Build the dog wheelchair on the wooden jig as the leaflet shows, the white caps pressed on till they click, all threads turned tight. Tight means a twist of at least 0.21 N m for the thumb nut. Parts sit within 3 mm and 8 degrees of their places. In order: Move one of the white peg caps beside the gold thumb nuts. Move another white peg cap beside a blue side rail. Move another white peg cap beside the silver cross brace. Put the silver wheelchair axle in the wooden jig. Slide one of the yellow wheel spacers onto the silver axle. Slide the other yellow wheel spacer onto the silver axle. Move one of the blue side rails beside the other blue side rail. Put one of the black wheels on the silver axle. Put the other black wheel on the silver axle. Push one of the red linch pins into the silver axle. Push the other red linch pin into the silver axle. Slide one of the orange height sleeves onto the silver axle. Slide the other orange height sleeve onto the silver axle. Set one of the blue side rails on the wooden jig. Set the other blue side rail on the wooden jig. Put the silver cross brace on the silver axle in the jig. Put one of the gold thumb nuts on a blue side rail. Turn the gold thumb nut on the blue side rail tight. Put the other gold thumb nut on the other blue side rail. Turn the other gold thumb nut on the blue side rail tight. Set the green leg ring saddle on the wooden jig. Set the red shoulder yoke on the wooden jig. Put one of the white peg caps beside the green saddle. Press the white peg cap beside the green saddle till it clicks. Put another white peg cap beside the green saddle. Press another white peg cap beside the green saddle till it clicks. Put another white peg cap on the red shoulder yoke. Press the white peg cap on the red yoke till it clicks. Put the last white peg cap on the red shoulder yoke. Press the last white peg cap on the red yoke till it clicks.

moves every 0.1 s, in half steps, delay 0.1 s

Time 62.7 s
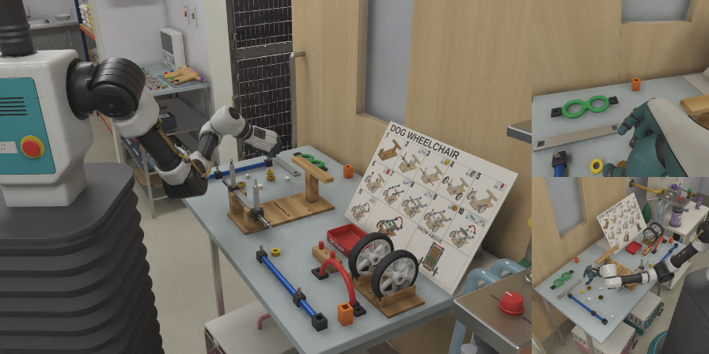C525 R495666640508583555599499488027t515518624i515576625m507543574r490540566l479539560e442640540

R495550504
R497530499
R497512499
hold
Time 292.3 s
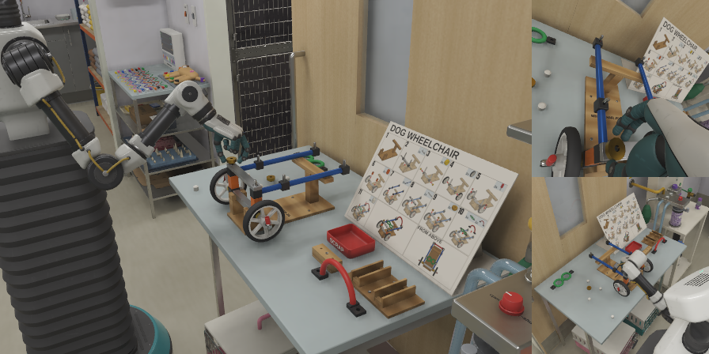C525 R469646585500600499600500501032t513523624i523571625m506570624r490540558l478540553e383643564

R497498504501392502500t501499500i500501500m500501500r500500503l501500502
R495496504503394501500r500499504l500501504
R496496502503392501500m500502501l501499505
R498496501503392501500t501499500l500499504
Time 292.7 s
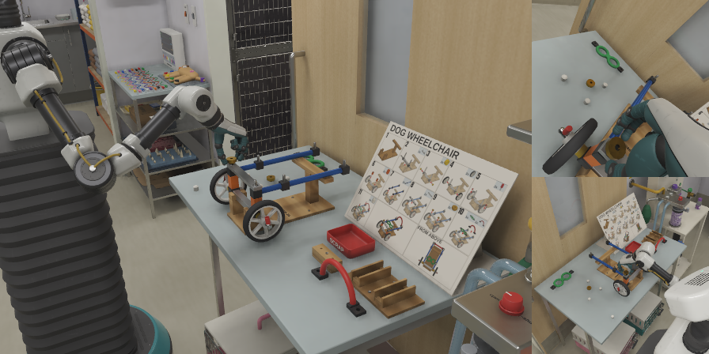C525 R469646585500600499572501569034t514522624i523571625m506571624r490540561l478540555e387632538

R501496502503390501500r500500502
R501494502503390501500t501505500i500496500m500495500r500501504l500500502
R499494503503396501500
R499496503502416499500i500496500m500495500
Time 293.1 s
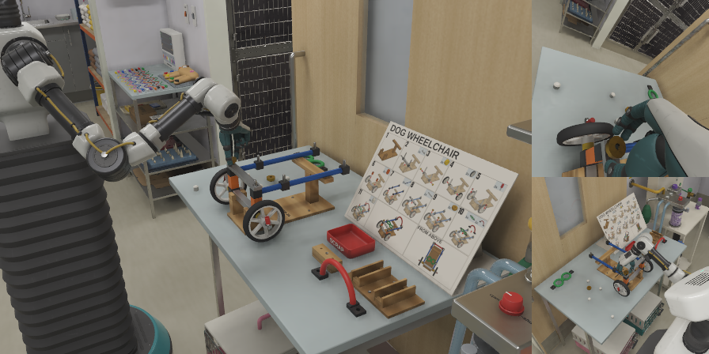C525 R469646585500600500505500600031t515524624i523570625m506570625r490540564l478539559e397623538

R499496503500464500500t500501500m500499500
R496496502500512500500t500504499m500498499
R495496498498556501500t500509498i500497499m500497498r500500497l501500498
R495496498500582500500t501513497i499495499m500495498
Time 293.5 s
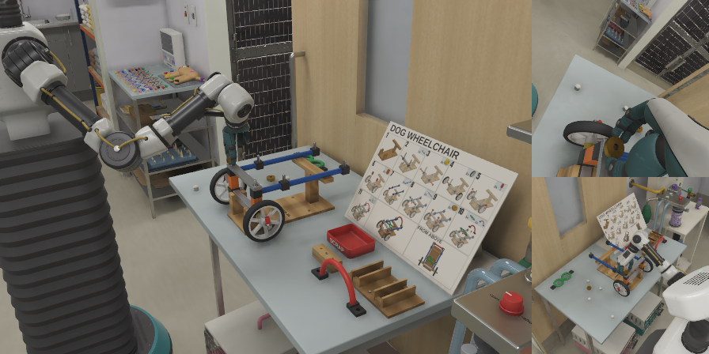C525 R469646585499600500495500600024t514527624i524567625m506565624r490540565l479539559e401622543

R496496502499600498500l501500497
R497496504499608498500i499494499m500495499r500500497l501500497
R498496505500610500500
R498496505502612499500t503511498m500495499r500500497l500500498
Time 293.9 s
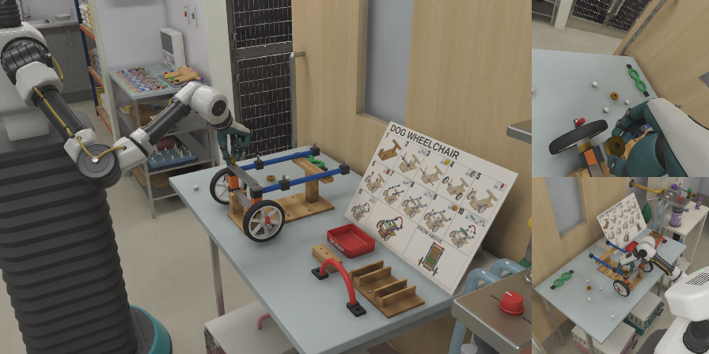C525 R469646585499600499561501579021t513529624i523566625m506564624r490540561l479539555e389627534

R498496505501612497500r500500497l500500498
R500496504499610498500
R500496504499608498500t503510498i500496499m499497499r500501497l500501498
R500498504497608499500t503508498i500497499l500501498
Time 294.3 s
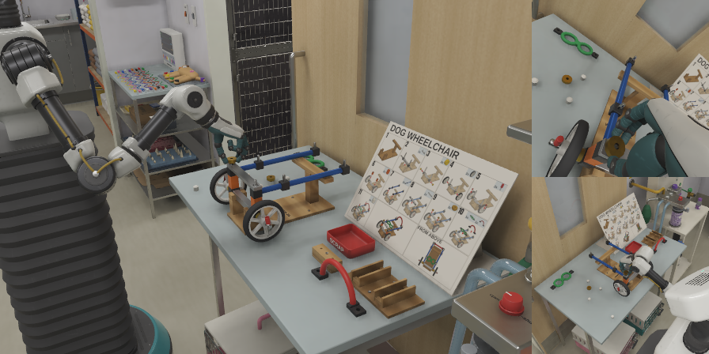C525 R469646585500600501597500525021t513529624i523566625m507564625r491540559l479539554e384637547

R499498503498612501500t503506498m500498499
R499498503498614501500t503505499i499498500m500499500r499502500l500501499
R499498503498610501500t503504499r499501501l500501501
R499496503497602499500t503508498i499496499m500498499
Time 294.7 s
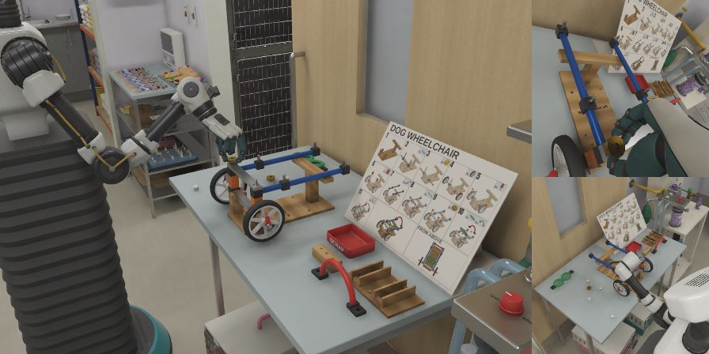C525 R469646585500600501587501451022t514528624i524566625m506564625r490542557l479541552e384643576

R499496503497574499500m500497499r500501499l500501500
R499496503497538499500
hold
Rt503510498m500497499l500500499
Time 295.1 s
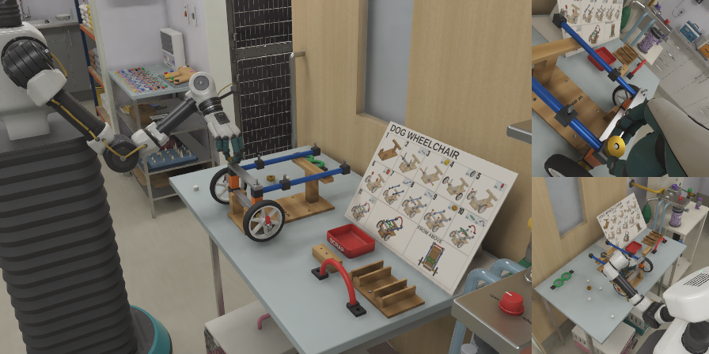C525 R469646586500600500559500419022t514528624i523566625m506564625r490543557l478542552e388639588

Ri500495499r500500499
R498496501500498500500t502507498i500497499m500498499
R498496501500488500500t501502500i500499500m500499500
R498496501500472500500t500498500i499501500m500501500r500500501l500500501
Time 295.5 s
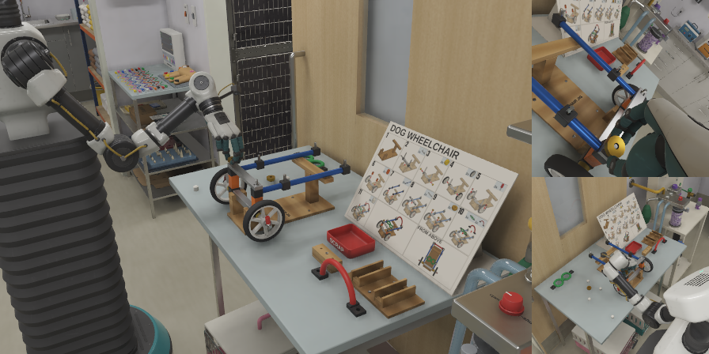C525 R469646586500600500560500420022t514528624i524566625m506564624r490543556l478542551e388639588

R498496501500444500500t500496500i499504500m500504500
R498498501500420500500t499495500i500505500m500507500
R496498500500400500500t500495500i500505500m500507500r500499504l500500502
R496496500500390500500t501496500l501498505
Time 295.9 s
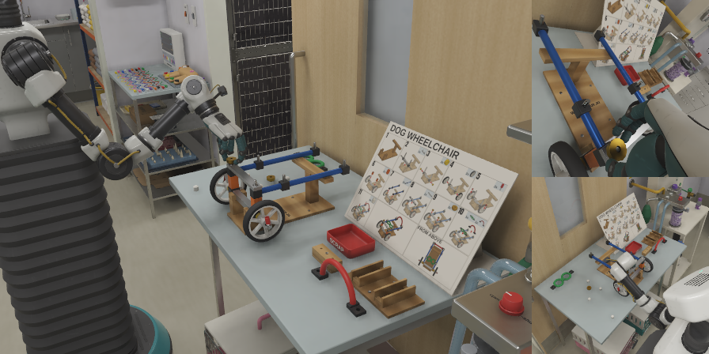C525 R469646585499600500592501461033t514523624i523571625m506570625r490542558l478542552e384643576

R496496502502390499500t501498500i500501500r500500504l501499503
R496496502502392499500t501500500r500501503l501497504
R496496502502394499500m500500501r500500502l501499503
R497496504502394499500r500500502
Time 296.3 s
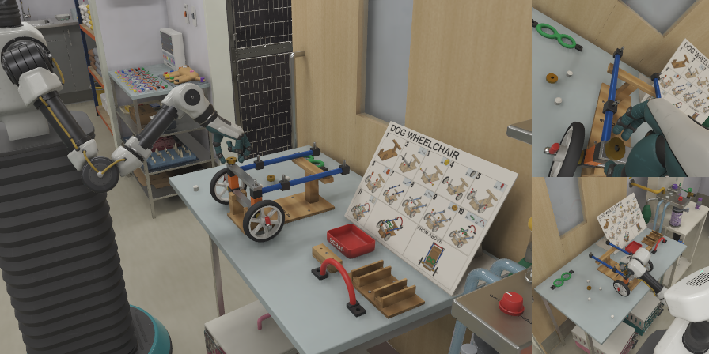C525 R469646585500600499597500526036t515521624i523572625m506572625r490542562l479539557e383640555

R497496504503394501500l500500502
R499496503501392502500r500499502
R500496500501392502500
R501496502503390501500
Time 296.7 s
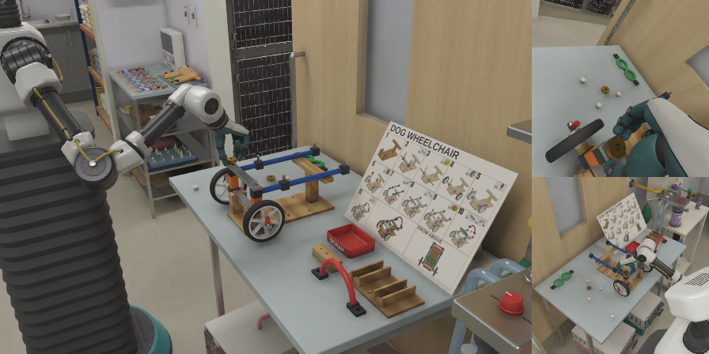C525 R469646585500600499553501585036t515522624i523572625m506572626r490542564l479539559e389628534

R499494503503392501500t500505500i500495500m500494500r500499501
R499494503503398501500r500499501
R497496504502430499500i500495500m500494500
R496496502500478500500t500504500i500496500
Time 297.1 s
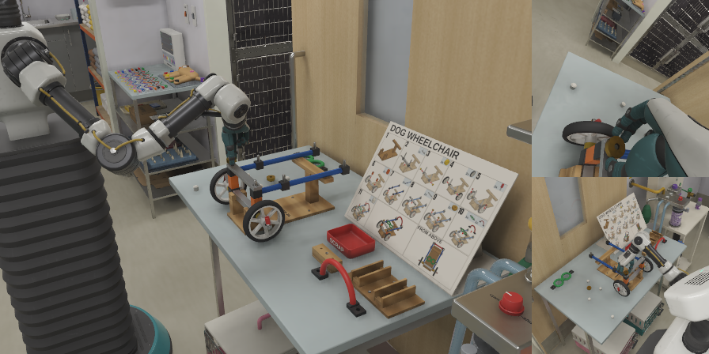C525 R469646586500600500484500599027t515526624i523568625m506567626r490540566l478539559e401622544

R496496500500528500500t500502500i500499500m500498499
R496496497500564500500t500508498i500497499m500497498r500500498l500501498
R497498499500590500500t501510497i499495498m500496498r500500497l501500497
R496498502500602500500m500496498l501501497
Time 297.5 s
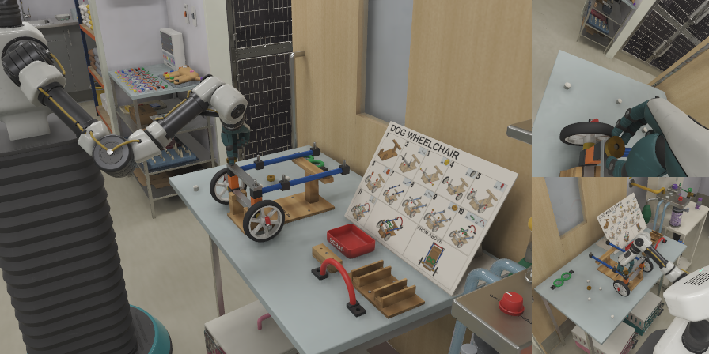C525 R469646585500600500508500600023t514528624i524566625m506564625r490540565l478539558e400622541

R497496504499608498500t503509498i499494499m500495499r500500497l501501497
R497496504499610498500t503510498r500500497
R498496505499610498500i499494499m500495499l500500498
R498496505500608500500t503511497i499493498m500494498r500500497l500500498
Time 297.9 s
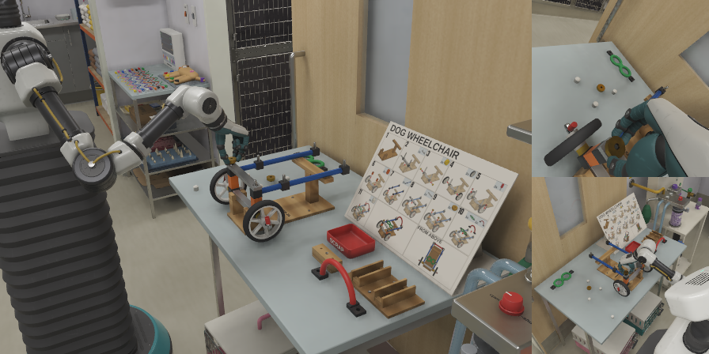C525 R469646585500600500579500561021t514528624i523565625m506563625r490540561l479540555e386631537

R500496504500608500500
R500496504499608498500t504510498i500495499m500496499r500501497l500501498
R499498503497610499500t504509498l500501498
R497498504498610501500m500497499
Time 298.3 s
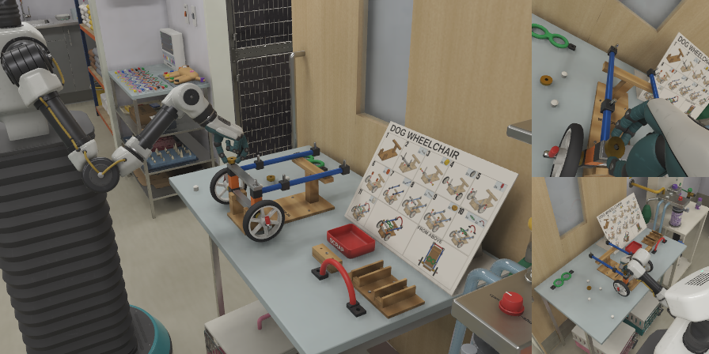C525 R469646585500600501600500500021t514528624i524565625m506563625r491541558l479541553e383641556

R497498504498612501500i499496499r499501499l500501499
R497498504498608501500t503508499m500498499r499501499l500501499
R498496505498596501500t502506499i499497499
Rt501502500i500499500m500499500r501500500
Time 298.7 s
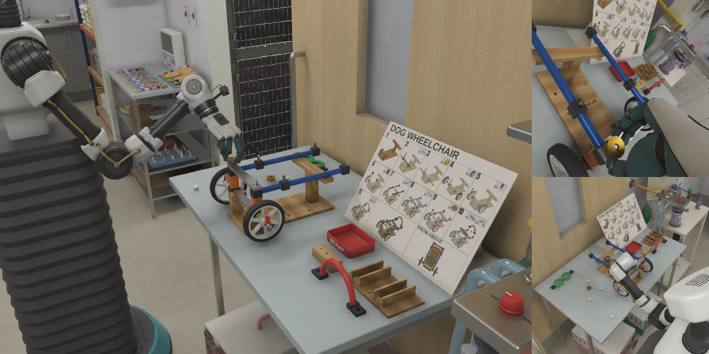C525 R469646585500600501573500432022t515527624i524565625m506563625r490542557l478542551e385642582

R499496503498504501500t500499500i500501500m500501500r501499501l500499501
R498498501498458501500t500497500i500503500m500503500
R496498502498426501500t500495500i500505500m500505500
R496496502500402500500t500494500i500506500m500509500r499500503l501498502
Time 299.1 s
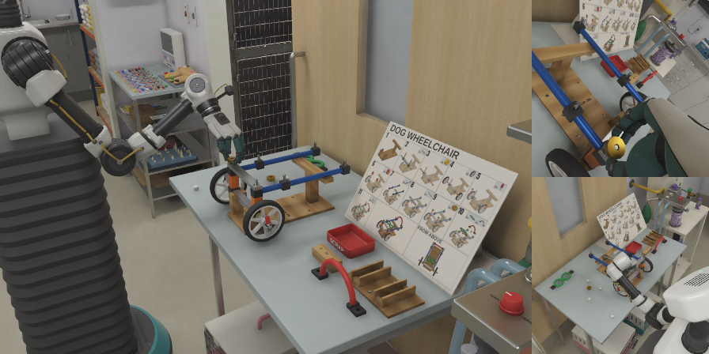C525 R469646585500600500576500435026t514525624i524567625m506565625r491541557l478541552e386640585

R498496501500392500500i500504500r499499504l501498503
R498496501500388500500t501499500m500504500l501499506
R496496502500390500500r500498503
R496496502502392499500m500499500r500500502l500500503
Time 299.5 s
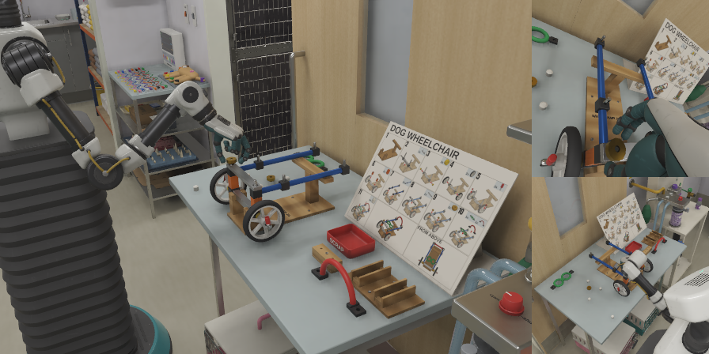C525 R469646585500600499600500503037t515521624i524572625m506573625r490540561l479539556e383643564

R496496502503394501500r500500502l500500502
R496496502503394501500r500500502
R499496503503392501500r500500502
R499496503503390501500
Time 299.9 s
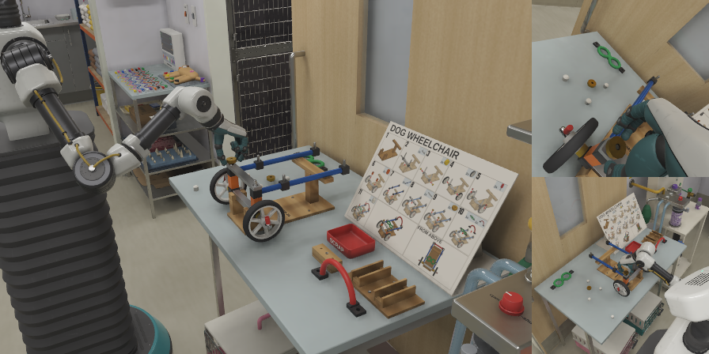C525 R469647585500600499564501577036t515521624i524572625m506572625r490539564l479539559e389628535

R501494502503392501500r500501501l500500501
R500494500502394499500t500505500i500495500m500496500r500501501
R501494502502398499500
R499496503500420500500i500495500m500496500
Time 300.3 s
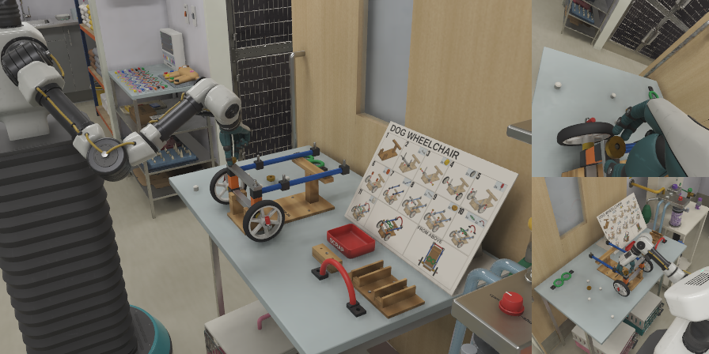C525 R469646585500600500504500600032t515523624i524570626m506570625r490540565l478539560e397623538

R497496504500466500500t500504500i500496500m500496500
R496496500500516500500m500499500l501500499
R496496497500558500500t500508498i499496499m500498499r500500498l501500498
R496498497500586500500t501511497i499495498m500497498r500500497l501500497
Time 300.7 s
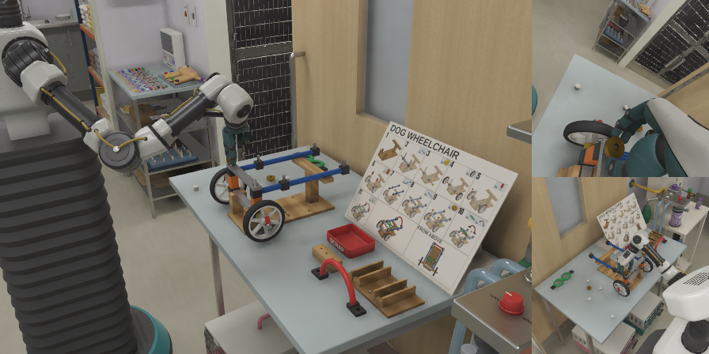C525 R469646586500600500490500599025t515526625i524566626m506566625r490540566l479539560e403622545

R496498502500600500500i499494498
R497496504500606500500t503509498i499493498m500497499r500500497l500500497
R498496505499610498500t503509498i499492498m500496499r500500497
R498496505499612498500t504510498l500500498
